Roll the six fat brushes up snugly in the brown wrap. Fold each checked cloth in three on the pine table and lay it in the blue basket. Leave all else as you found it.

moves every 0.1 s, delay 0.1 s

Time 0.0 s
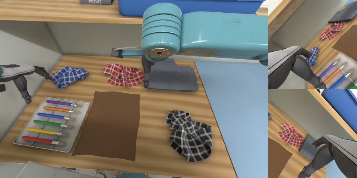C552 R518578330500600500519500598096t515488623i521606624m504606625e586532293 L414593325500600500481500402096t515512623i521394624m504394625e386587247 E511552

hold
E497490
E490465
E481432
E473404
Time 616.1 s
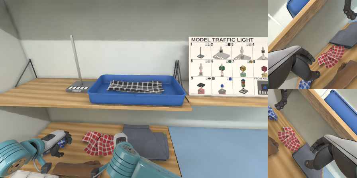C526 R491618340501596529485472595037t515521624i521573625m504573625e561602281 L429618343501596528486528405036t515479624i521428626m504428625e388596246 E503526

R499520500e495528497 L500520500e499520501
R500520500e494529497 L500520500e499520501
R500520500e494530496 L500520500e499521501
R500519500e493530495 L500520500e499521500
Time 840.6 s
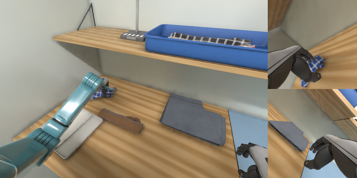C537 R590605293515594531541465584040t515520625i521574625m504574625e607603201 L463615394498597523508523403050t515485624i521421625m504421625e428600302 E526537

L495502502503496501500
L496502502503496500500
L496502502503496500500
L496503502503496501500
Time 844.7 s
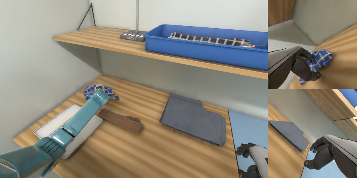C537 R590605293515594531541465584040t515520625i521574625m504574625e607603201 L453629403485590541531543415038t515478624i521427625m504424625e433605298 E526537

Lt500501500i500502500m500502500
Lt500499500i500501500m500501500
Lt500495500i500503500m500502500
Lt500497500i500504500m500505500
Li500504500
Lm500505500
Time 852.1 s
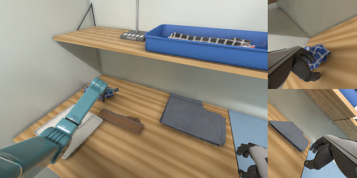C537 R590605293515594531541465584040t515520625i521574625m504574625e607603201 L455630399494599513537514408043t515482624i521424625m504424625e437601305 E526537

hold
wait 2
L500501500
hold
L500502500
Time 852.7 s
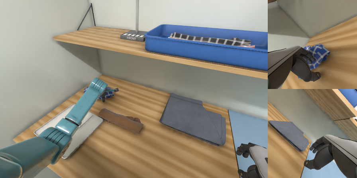C537 R590605293515594531541465584040t515520625i521574625m504574625e607603201 L455631399495599513537514408043t515482624i521424625m504424625e437601305 E526537

L500502500
L500502500
L499502500
L499502501
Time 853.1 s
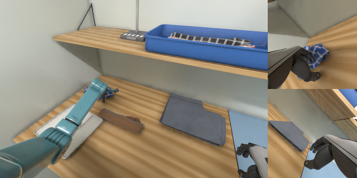C537 R590605293515594531541465584040t515520625i521574625m504574625e607603201 L455632399495599513537514408043t515482624i521424625m504424625e437601304 E526537

L500502501
L500503500
hold
hold
Lt501501501
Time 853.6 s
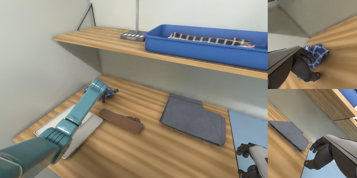C537 R590605293515594532541465584040t515520625i521574625m504574625e607603202 L454632400495599513537513408043t514482625i521424625m504424625e437601305 E526537

L500503500
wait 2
Lt501498500i500501500m500501500
L500503501t501493499i500504499m500503499
Lt501490498i500506499m500504499
L499503501t501489498i500506499m500504499
L499501501t501492499i500505500m500503500
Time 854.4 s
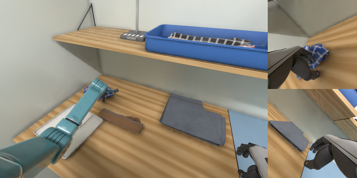C537 R590605293515594531541465584040t515520625i521574625m504574625e607603201 L454632400495599512537513408028t516472623i521430624m504428624e437601305 E526537

Lt500506501i500498501m500500501
L500501501t499505502i500497501
L500502501t499505501i500499500m500501500
Lt500502501i500500501m500501500
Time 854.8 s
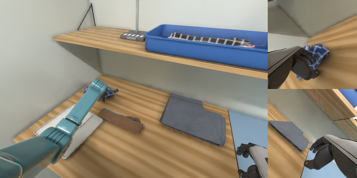C537 R590605293515594532541465584040t515520625i521574625m504574625e607603202 L454632401495599513537514408030t515474624i521429626m504429625e437601305 E526537

L500503501t500497500i500503500m500502500
Lt500493499i500506499m500503499
Lt501490498i500507498m500504499
L499502501t500493498i500505499
Lt500495499i500503500m500503500
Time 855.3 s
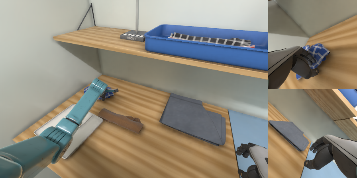C537 R590605293515594531541465584040t515520625i521574625m504574625e607603201 L454633401495599512537513408017t516466622i521436624m504433624e438600305 E526537

Lt500499500
L500501501t500498500i500502500m500502500
Lt499507502i500498501m500500501
L500502501t500504502i500499501
Lt500499500i500502500m500501500
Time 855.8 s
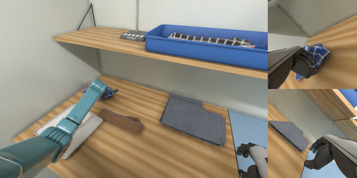C537 R590605293515594532541465584040t515520625i521574625m504574625e607603201 L454633401495599513537514408016t516466623i521436625m504434625e438600305 E526537

Lt500505501i500499500m500501500
Lt500503501i500500501
L499503500t500499500i500502500m500501500
Lt500494499i500505498m500502499
L500503500t500503501i500500499m500501500
L500502501i500499500m500499500
L499502501t500501500i500501500m500501500
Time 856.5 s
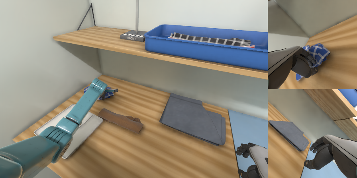C537 R590605293515594532541465584040t515520625i521574625m504574625e607603201 L454633402495599513537514408014t515466623i521438624m504436625e438600306 E526537

Lt501496499i500505499
Lt501493498i500506499m500503499
hold
L500502501
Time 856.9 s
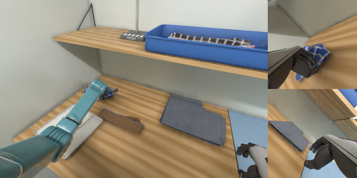C537 R590605293515594532541465584040t515520625i521574625m504574625e607603201 L454633402495599513537514408009t516463623i521442624m504438624e438600306 E526537

Li500504499m500502500
L500503500
hold
Lt500495499
hold
L500503501
Li499504499m500502499
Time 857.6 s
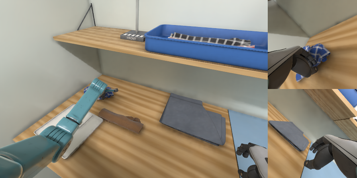C537 R590605293515594532541465584040t515520625i521574625m504574625e607603202 L454633402495599513537514408007t516463623i521443624m504438625e438600306 E526537

L500502501
hold
L499503501t500495499
Lm501502500
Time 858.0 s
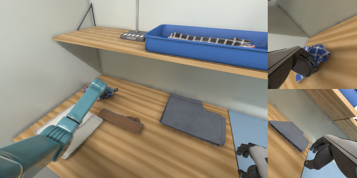C537 R590605293515594532541465584040t515520625i521574625m504574625e607603202 L453633403495599513537514408006t516462623i521444624m504439624e438600306 E526537

Lt500494498
Li500503499m500503500
L500502500
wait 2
Li500504499
L500500500500500500500
L500498500
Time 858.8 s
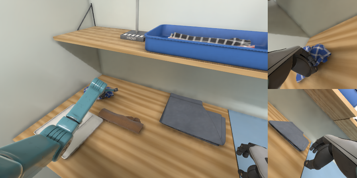C537 R590605293515594532541465584040t515520625i521574625m504574625e607603202 L453632403495599513537514408005t516462623i521444624m504440625e438600306 E526537

L500496499501500501500
L500491498502501502500t500495499
L500485498504502502500
L500481498505502502500
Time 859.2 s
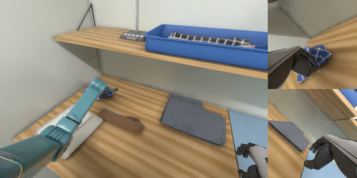C537 R590605293515594531541465584040t515520625i521574625m504574625e607603201 L453628402493598517536518408002t516460622i521445624m504441625e437600305 E526537

L501479498506502502500t500496499m501502499
L501479497507502502500i500504499
L501481497507502503500
L500482496507502503500t500496499m500501500
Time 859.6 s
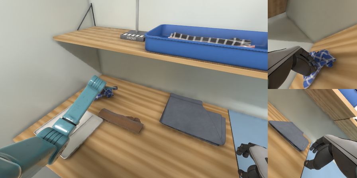C537 R590605293515594532541465584040t515520625i521574625m504574625e607603201 L453620401490596526532528410001t516459623i521445624m505442624e434601303 E526537

L501482496508502502500
L501483496508502502500m500501500
L501483496508503503500t500495499
L501484495508503503500i499505499m500502500
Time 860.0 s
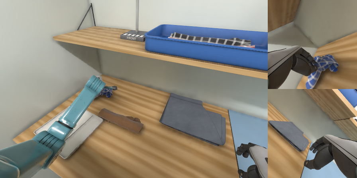C537 R590605293515594531541465584040t515520625i521574625m504574625e607603201 L454613400488592536528538412001t516459623i521445624m504442624e431602301 E526537

L501484495508502502500t500495498
L501484495508502502500t500494498i499506498
L500483495508503503500m500502499
L500484494508503502500
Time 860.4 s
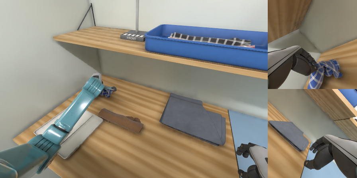C537 R590605293515594531541465584040t515520625i521574625m504574625e607603201 L454606398487587548524549416000t516459623i521445625m504443625e428603298 E526537

L500483494508503502500i500506498e488499494
L500483494508504502500
L500483493508504502500
L499483492508504501500
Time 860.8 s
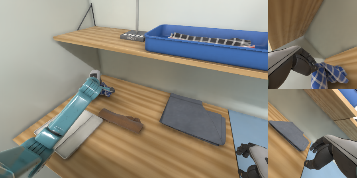C537 R590605293515594532541465584040t515520625i521574625m504574625e607603201 L454598396487580558518560422000t516459623i521445625m504444624e423603295 E526537

L499482492507504501500
L499482492507505501500
L500483492508505502500
L500484493507504501500
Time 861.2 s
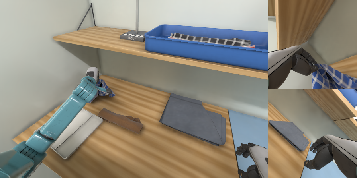C537 R590605293515594531541465584040t515520625i521574625m504574625e607603201 L454589393490572569510570429000t516459623i521445625m504444624e418603291 E526537

L499486494506503501500
L499490496504503501500
L499493497503502501500
hold
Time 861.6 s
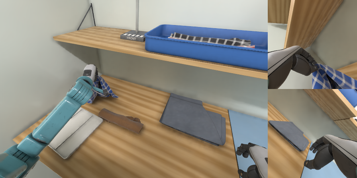C537 R590605293515594531541465584040t515520625i521574625m504574625e607603201 L454584391492567574507574433000t516459623i521445625m504444624e415602290 E526537

hold
hold
hold
hold
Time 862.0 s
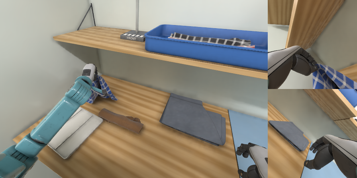C537 R590605293515594531541465584040t515520625i521574625m504574625e607603201 L454584391492566574506575434000t516459623i521445625m504444624e415602289 E526537

hold
hold
hold
hold
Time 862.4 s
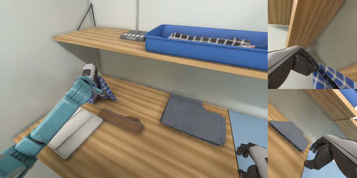C537 R590605293515594531541465584040t515520625i521574625m504574625e607603201 L454584391492567574506575434000t516459623i521445625m504444624e415602289 E526537

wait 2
L499498498
L498496495501501500500
L495494490
L493492487501502499500e485495492
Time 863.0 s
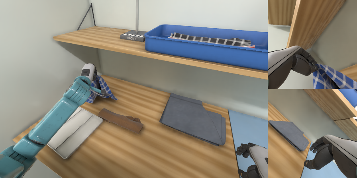C537 R590606293515594531541465584040t515520625i521574625m504574625e607603201 L452582388493566575506575434000t516459623i521445625m504444624e413602288 E526537

L492489485502503499500
L492487483502503500500
L493486483501502500500
L493486483500502500500
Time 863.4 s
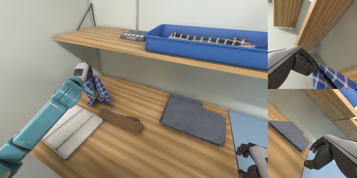C537 R590605293515594532541465584040t515520625i521574625m504574625e607603201 L450577382496564577504577436000t516459623i521445625m504444624e406600283 E526537

L493485484499503500500
L494484485499503500500
L496483486499502500500
L498482488499502500500e488487502
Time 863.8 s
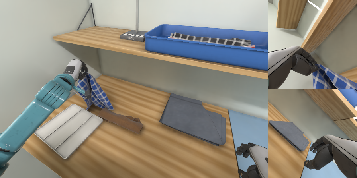C537 R590605293515594532541465584040t515520625i521574625m504574625e607603201 L447569374499565576501576435000t516459623i521445625m504444624e400596281 E526537

L499481490498502500500
L500480491498502500500
L502478493498502500500
L503477494
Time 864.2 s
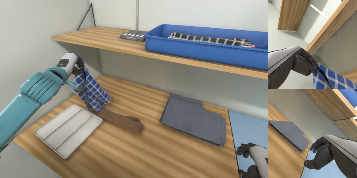C537 R590605293515594531541465584040t515520625i521574625m504574625e607603201 L448560371502567574499574433000t516459623i521445625m504444624e396589285 E526537

L503477495499502500500
L503478495498502500500
L503479496
L503482497499501500500
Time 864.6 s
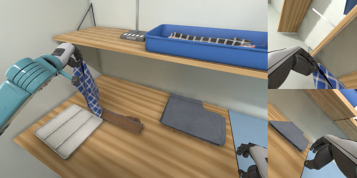C537 R590605293515594532541465584040t515520625i521574625m504574625e607603201 L449552369503569573498573431000t516459623i521445625m504444624e395582291 E526537

L502487497
L501491498499501500500
L501495499
hold
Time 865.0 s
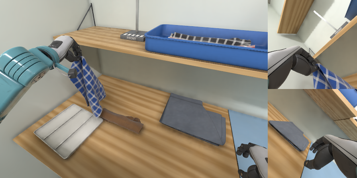C537 R590605293515594531541465584040t515520625i521574625m504574625e607603201 L449548368504570572497572430000t516459623i521445625m504444624e394578294 E526537

hold
hold
E498499
E481498
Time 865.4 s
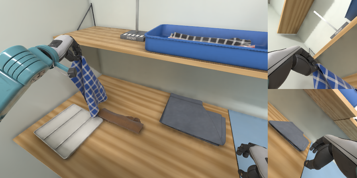C537 R590605293515594532540465585040t515520625i521574625m504574625e607603202 L449548368504570572497572430000t516459623i521445625m504444624e394578293 E526537

E453495
E425492
E411490
E420491
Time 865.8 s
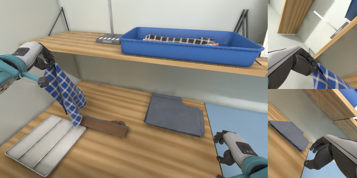C535 R571606313506594534517465592040t515520625i521574625m504574625e611604229 L415549348485570570516572432000t516459623i521445625m504444624e382579262 E510536

E448494
hold
hold
hold
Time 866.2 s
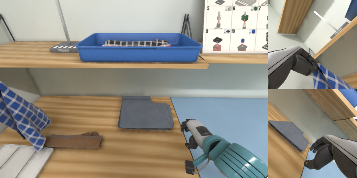C534 R555606324500594535500465594040t515520625i521574625m504574625e610604248 L396549330472570566528572436000t516459623i521445625m504444624e378579239 E500534

hold
hold
hold
hold
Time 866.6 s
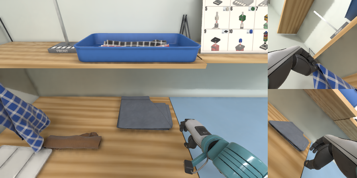C534 R555606324500594535500465594040t515520625i521574625m504574625e610604248 L395549330472570566528572436000t516459623i521445625m504444624e378579239 E500534

hold
B497500500
B489500500
B477500500
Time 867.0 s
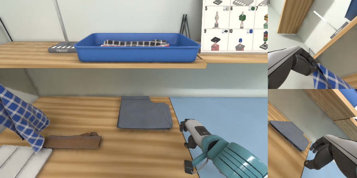C534 R555606323500594535500465594040t515520625i521574625m504574625e610604248 L395549330472570566528572436000t516459623i521445625m504444624e378579238 E500534

B465500500
B455501499
B448501499
R500500499 B442501499
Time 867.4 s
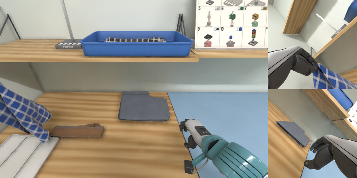C534 R555606324500594535500465594040t515520625i521574625m504574625e610604251 L395549330472570566528572436000t516459623i521445625m504444624e378579242 E500534

B438501499
B437500499
B439500500
B443501500
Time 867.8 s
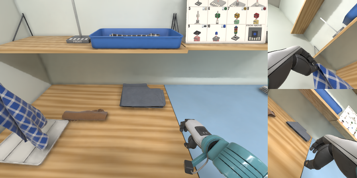C534 R555606324500594535500465594040t515520625i521574625m504574625e610604248 L395549330472570566528572436000t516459623i521445625m504444624e378579239 E500534

B449501499
B458500499
B467500500
B478500500
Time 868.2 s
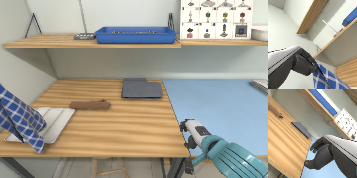C534 R555606324500594535500465594040t515520625i521574625m504574625e610604249 L395549330472570566528572436000t516459623i521445625m504444624e378579239 E500534

B490500500
hold
hold
hold
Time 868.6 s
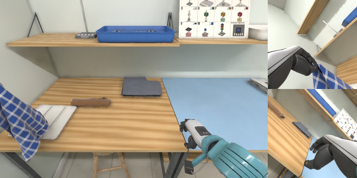C534 R555606323500594535500465594040t515520625i521574625m504574625e610604248 L396549330472570566528572436000t516459623i521445625m504444624e378579238 E500534

hold
hold
hold
hold
